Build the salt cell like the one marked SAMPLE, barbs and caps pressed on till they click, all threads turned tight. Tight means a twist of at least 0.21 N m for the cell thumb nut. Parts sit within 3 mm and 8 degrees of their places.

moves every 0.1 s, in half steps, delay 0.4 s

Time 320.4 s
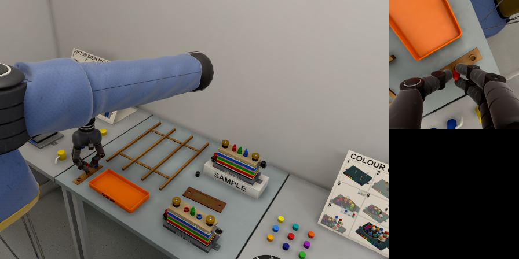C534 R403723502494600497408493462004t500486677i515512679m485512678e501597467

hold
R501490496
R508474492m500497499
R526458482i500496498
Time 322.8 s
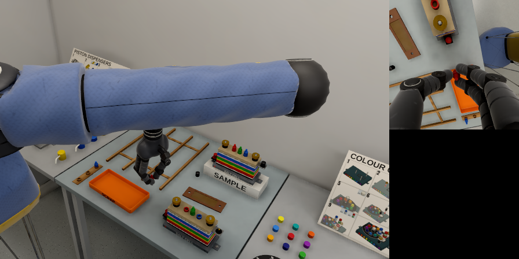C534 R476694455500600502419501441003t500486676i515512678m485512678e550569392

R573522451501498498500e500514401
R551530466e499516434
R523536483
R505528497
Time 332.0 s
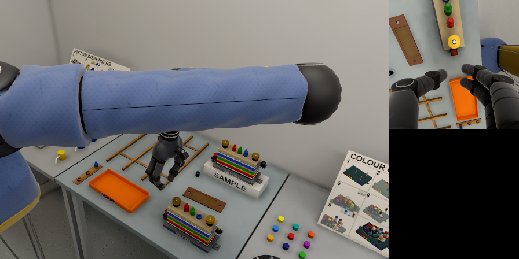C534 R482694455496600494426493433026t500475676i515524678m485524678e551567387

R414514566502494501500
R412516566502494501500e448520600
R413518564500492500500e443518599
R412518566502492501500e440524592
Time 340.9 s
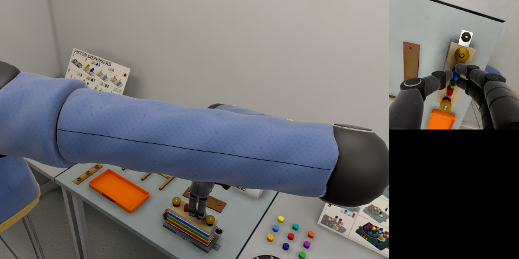C534 R515703429502600505463505407003t500486677i515511678m485513678e551571336

hold
hold
R496496501
hold
hold
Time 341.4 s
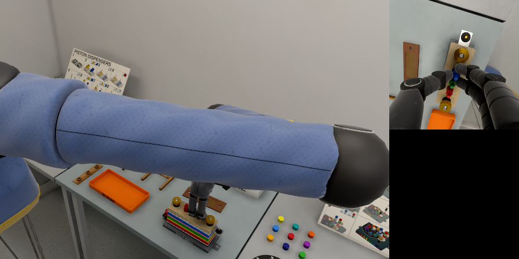C534 R515703429502600505463506407003t500486677i515511678m485513678e551571336

hold
R498500499
R500500500
R498502499
R498502501
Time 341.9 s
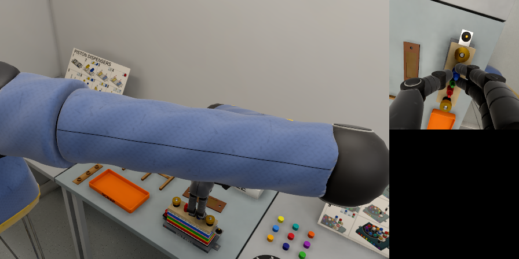C534 R515703429502600505463506407003t500486677i515511678m485513678e551571336

R496504499
R496504499
R496504499
R498504499
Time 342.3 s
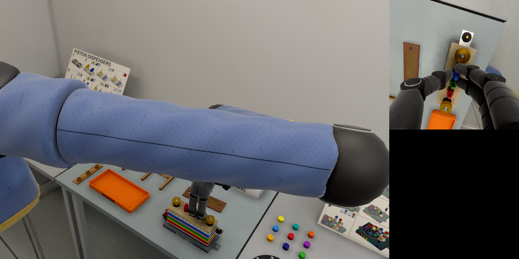C534 R515704429502600505463505407003t500486677i515511678m485513678e551571336

hold
hold
hold
Rt500502499i500499500m500498499
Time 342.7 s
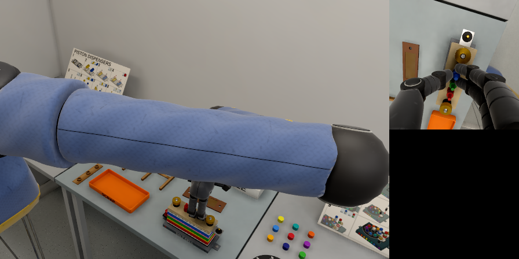C534 R515705429502600505463506407003t500486677i515510678m485513678e552571337

Rt500501500i500501500m500499500
Rt500498500i500502500m500502500
Rt500497500i500503500m500503500
Rt500496500i500504500m500504500
Ri500504500
Ri500504500
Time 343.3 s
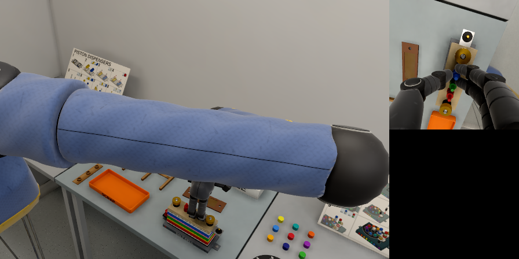C534 R515705429502600505463505407004t500486677i515511678m485513678e552572337

hold
Ri500503501
Rm500499500
hold
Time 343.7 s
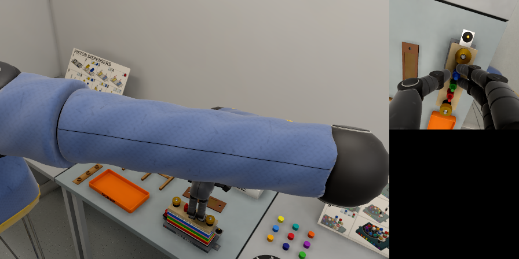C534 R516705429502600505463506407011t500482677i515514677m485517678e552572337

hold
hold
hold
R496478499i500501500
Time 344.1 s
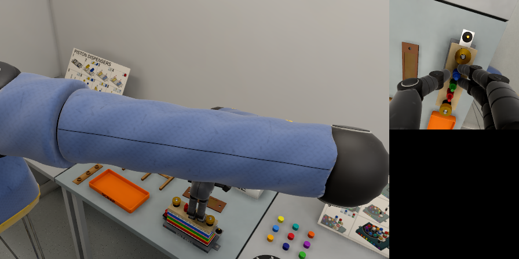C534 R515705429502600505463506407012t500482677i515516678m485517678e552572337

R497460503t500496500i500505500m500503500
R497448528500494500500t500492500i500511500m500509500
R499452558500486500500i500509500m500508500e506472547
R500468587496476501500i500505500
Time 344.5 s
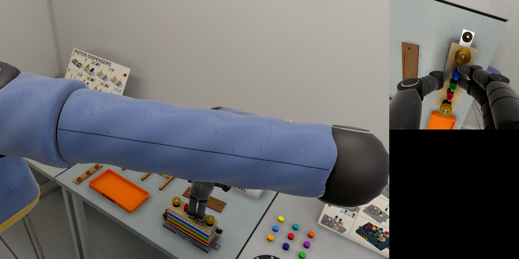C534 R515705429502600505463505407012t500482677i515516678m485517678e552572337

R500486601496470501500
R499500605496468501500i500499500
R498510601496466501500
R498514595496464499500e494496614
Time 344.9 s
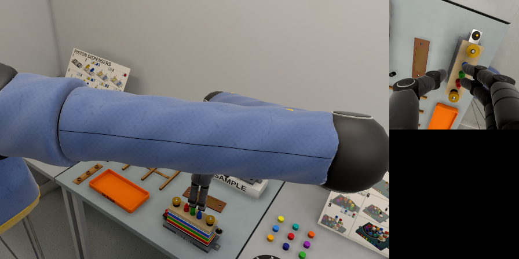C534 R516696437502600505469506405027t500475677i515526678m485524678e552568341

R498516593496464499500e491496610
R498520593496464499500e486504608
R498528593496464499500e482510605
R500532593497464497500e475514607
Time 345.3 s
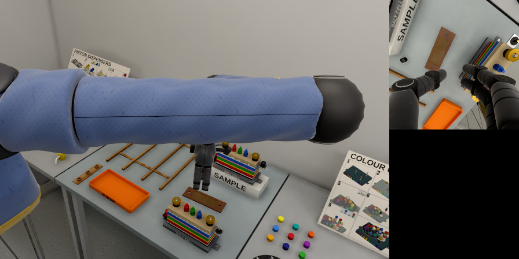C534 R516697459500600501493501400029t500474677i515525678m485525678e553565366

R501532596499466498500
R497542590497468497500
R497544588497470497500
R498552578499478498500
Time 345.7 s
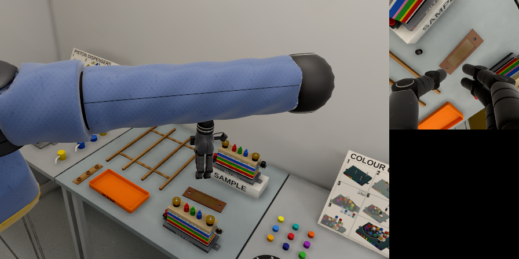C534 R517703479500600497520497402028t500474677i515525678m485525678e550565390

R499556564501486498500
R500548539
R497536518
R497520503
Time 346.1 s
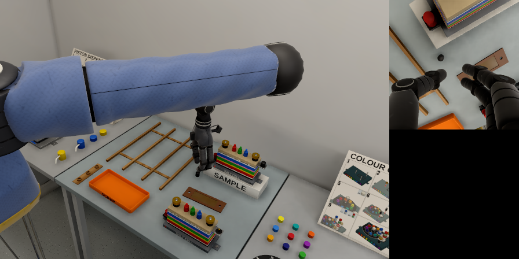C534 R517712499502600494542494410028t500474677i515525678m485525678e543569413

hold
hold
hold
hold
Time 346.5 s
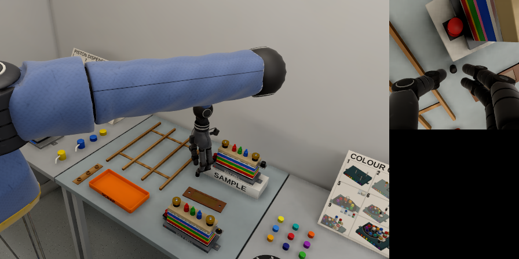C534 R517722507503600494546493411028t500474677i515525678m485525678e538576424

hold
hold
R499496498
hold
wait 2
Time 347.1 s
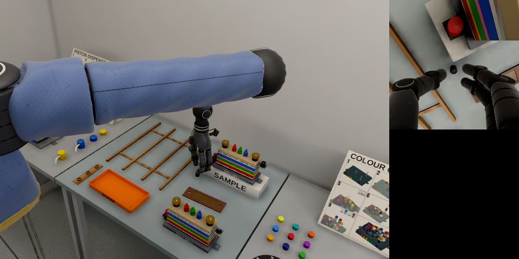C534 R517723506503600494546494411028t500474677i515525678m485525678e538577424

R496508501e495508511
R495520503e493514512
R495528503e492524514
R496530501e494526509
R496528499e494524507
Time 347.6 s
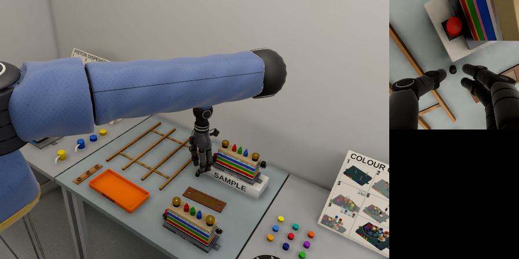C534 R518723506503600494545494411028t500474677i515525678m485525678e538576424

R498516499
hold
R497500497
Rt500499500
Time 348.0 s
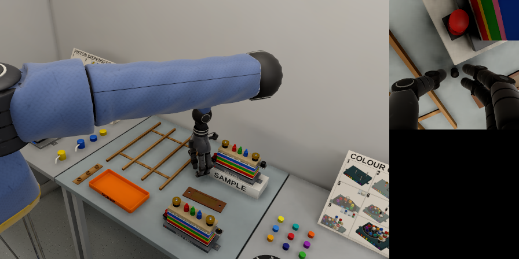C534 R517729507503600494545493411028t500474677i515525678m485525678e537580426

Rt500505500i500495500m500495500
Rt500506500m500494500
R498500499i500495500
Rt500503499i500497499m500497499
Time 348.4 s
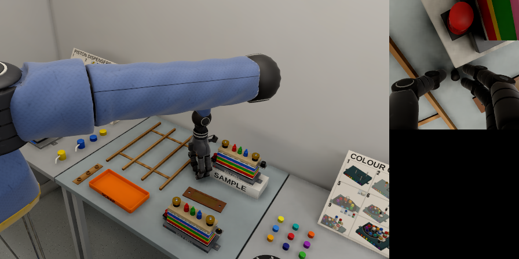C534 R517731507503600494545494411028t500474677i515525678m485525678e537581427

Rt500506498i500495499m500496499
Rt500505500i500496500m500495500
Ri500496500
Rt500498501i500496500m500501500
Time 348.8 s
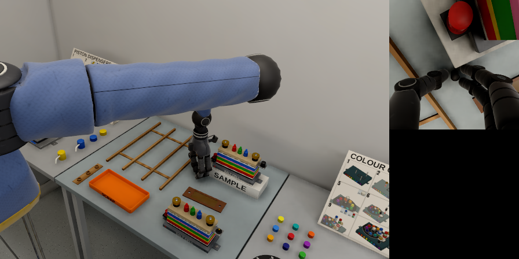C534 R517731507503600495545494411019t500479677i515521678m485520678e537581426

Ri500496500
Ri500496500
Ri500496500
Ri500496500
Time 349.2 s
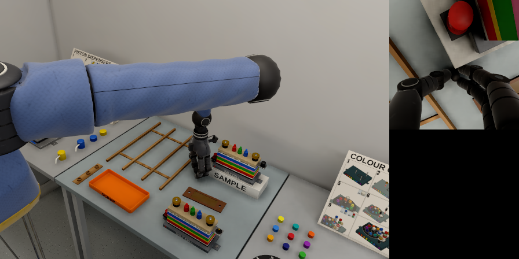C534 R517731507503600494545494411010t500483676i515516678m485516678e537581427

Ri500496500
Rt500501500i500500499m500499500
Rt500504499i500498499m500497499
R496496499m500496499
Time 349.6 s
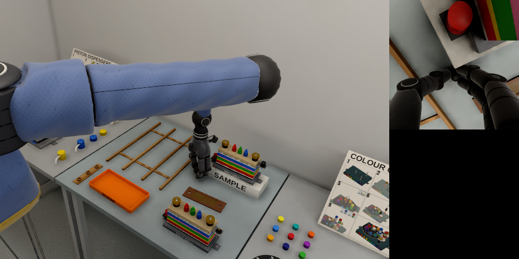C534 R517731507503600494545494411009t500483676i515511678m485518678e537581427

R496488499t500504499
R498478499m500496499
R498470499i500498500
R496464499
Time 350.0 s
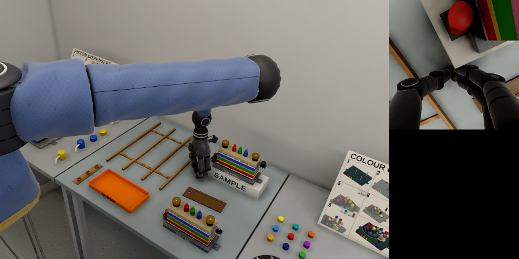C534 R517731507503600494545494411007t500483676i515509677m485517678e536581427

R496464499t500501500i500499500m500497499
R498470499
R498484499t500502499
Rt500503499
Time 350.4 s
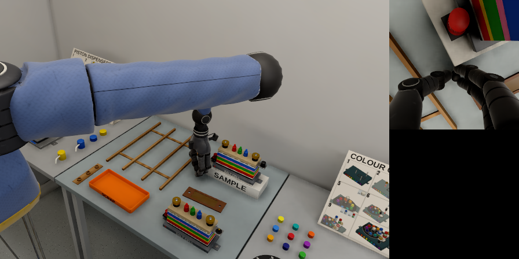C534 R517728507503600494545494411005t500485676i515508677m485517678e537579426

hold
hold
R498478491
R499458479
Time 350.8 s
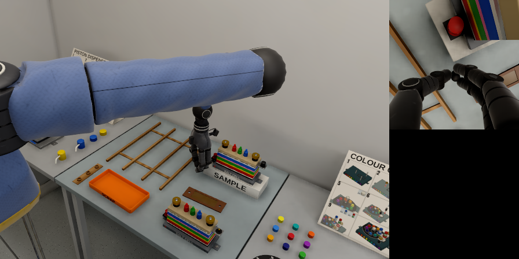C534 R517722507503600494545494411005t500484676i515507677m485517678e538576424

R506444454500506500500
R510440430500512500500
R514444410500518500500e535466414
R516450403498524499500t500503499m500496499
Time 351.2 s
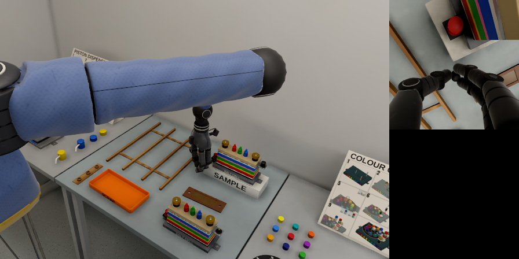C534 R517721506503600494546494411005t500485676i515507677m485517678e538575424

R515458398498528501500i500499499
R515464396498530501500t500504499
R516464393498530501500
R516470393496532499500m500495499
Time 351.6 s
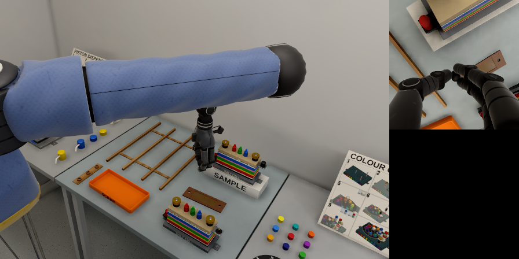C534 R520710493503600495538494408005t500485676i515507677m485517678e545568409

R517472391496532499500i500499500
R516476394498530501500e509496389
R517482389498530501500e505500381
R517486389498530501500e500504384
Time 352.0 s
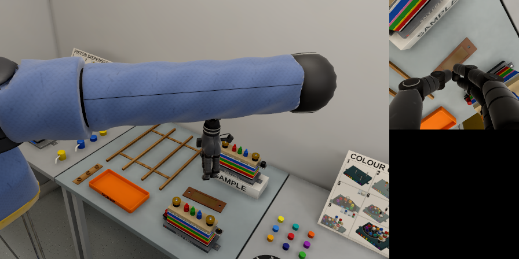C534 R523702471501600494518494402004t500485676i515507677m485517678e551564386

R519490389498528499500e495508381
R517502391498524499500e491516386
R514518400498518499500
R513526421498510499500
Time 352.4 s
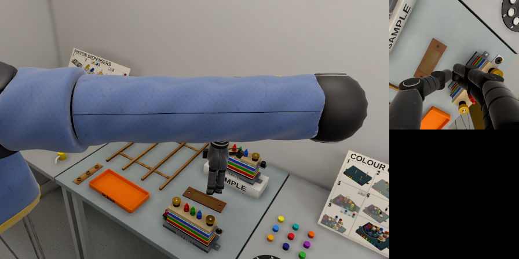C534 R527698447500600493495493400004t500485676i515507677m485517678e553564361

R506540448
R501534482
R497524497
R498512501
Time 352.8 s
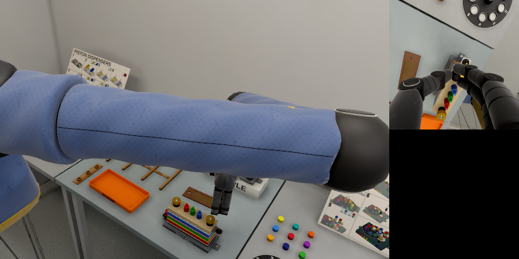C534 R531698425498600493477493403004t500485676i515507677m485517678e551566336

hold
hold
R497496497
hold
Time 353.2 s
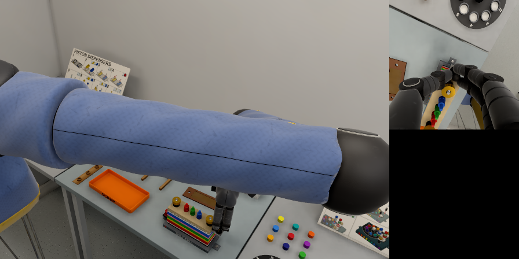C534 R532706418498600492476492403004t500485676i515507677m485517678e551569332

hold
R495498503498502501500
R495500503
R497502503498500499500m500494498
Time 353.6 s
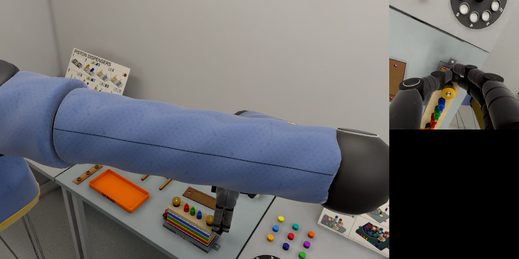C534 R532706418498600492476492403004t500485676i515507677m485517678e551570332

R496502499
R496502499
R496504499t500502499i500500501m500495498
R498504499
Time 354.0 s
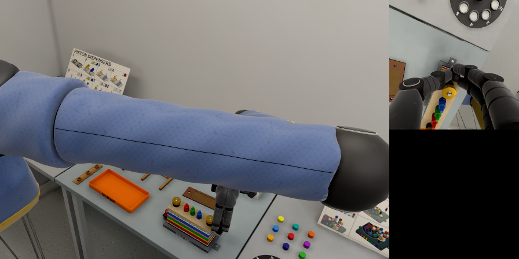C534 R532706418498600491475491404004t500485676i515507677m485517678e551570333

R498502499
R498500499t500503499m500496499
hold
hold
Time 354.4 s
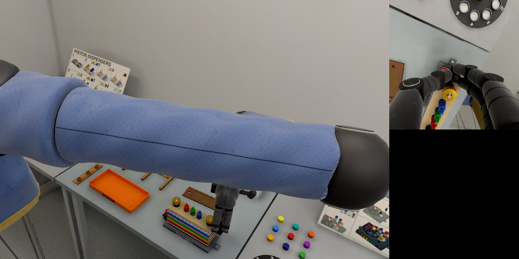C534 R532708418498600491476490404004t500485676i515507677m485516678e551570334

R496500501t500504499i500499499m500495499
R496502501t500506498i500497498m500493498
R498502499m500493497
R498500499t500505498i500498499m500494498
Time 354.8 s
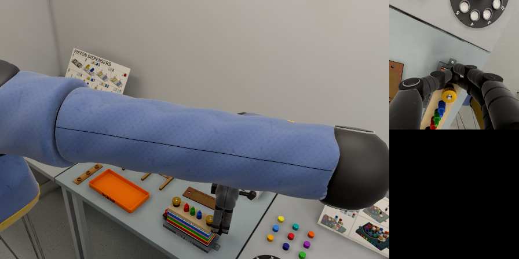C534 R532709418498600491476490404004t500485676i515507678m485516678e551570334

Rt500501499i500500501m500498499
Rt500499500i500502501m500501500
Rt500497500i500503500m500502500
Rt500496500i500505500m500503500
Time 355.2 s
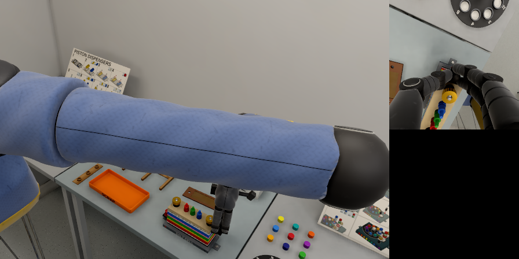C534 R532709418498600491476490404003t500485676i515506677m485516678e551571335

Rt500496500i500505500m500504500
Rt500498500
Ri500507500m500499500
hold
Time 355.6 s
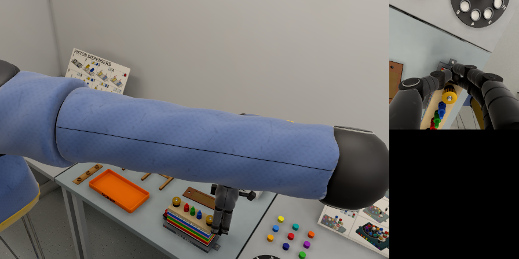C534 R532710418498600491476490404006t500484676i515507677m485518679e551571335

Ri500505500m500497499
hold
Ri500502501m500499500
hold
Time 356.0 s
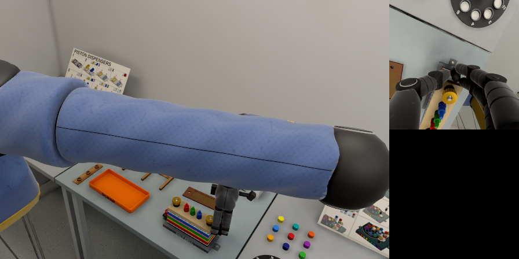C534 R532710418498600491476490404014t500481676i515512677m485521679e551571335

hold
hold
R496480499502508499500t500494500i500505500m500505500
R495462497504520499500
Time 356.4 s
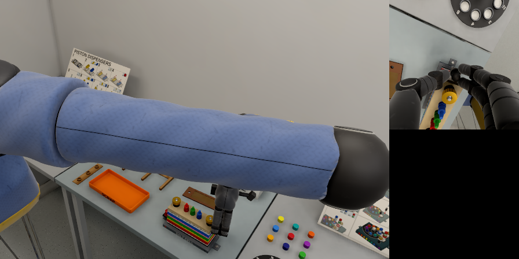C534 R532710418498600491476490404015t500481676i515517678m485519678e551571335

R485456479509538496500
R474464464512548495500
R473486462509540496500
R480508476505522497500
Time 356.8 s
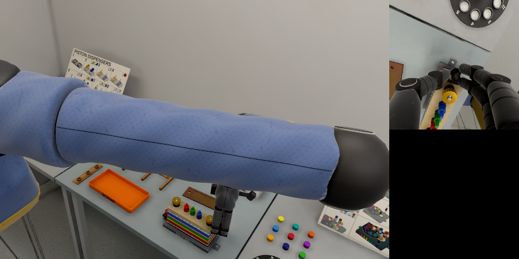C534 R532708418498600491473491404017t500479676i515519678m485519678e551571334

R488516491502508499500
R496514501
R498512501500500500500
R496514499
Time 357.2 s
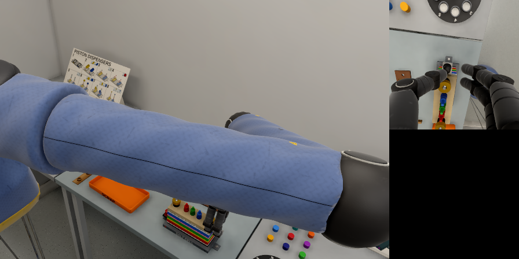C534 R528702413499600499447499415026t500475676i515523678m485524678e547571319

R495518497
R495524495
R495528495t500498503
R495532495
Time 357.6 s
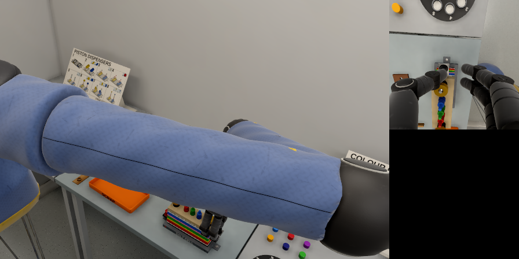C534 R527705412500600500444500417025t500476676i515523678m485524678e547572318

Rt500497504
Rt500495505
Rt500493505
hold
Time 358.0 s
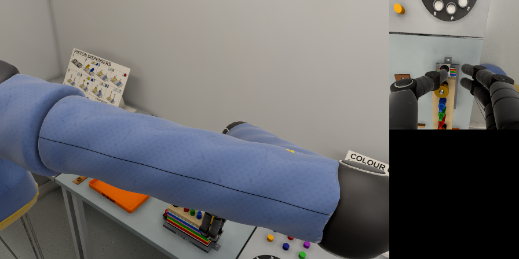C534 R528706412502600502444503417024t500477674i515523678m485524678e547573317

Rt500491506
R492520490t500490506
R492510490t500489506
R493502494t500490505
